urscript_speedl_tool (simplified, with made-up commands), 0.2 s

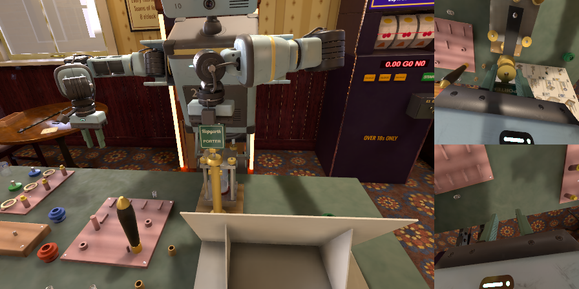R -466 384 759, 0 100 0, -99 0 13, 38. L -23 301 563, 0 100 0, 98 0 -19, 37. Base. Camera 1346, -2 47 88, 100 5 0

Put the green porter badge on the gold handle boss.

right: speedl(in_tool([0.000, 0.000, 0.000, 0.00, 0.00, 0.00]), a=5)
right: rq_move(167)
left: speedl(in_tool([0.000, -0.001, 0.030, 0.00, 0.00, 0.00]), a=5)
left: rq_move(192)
set_base([0.000, 0.000, 0.00])
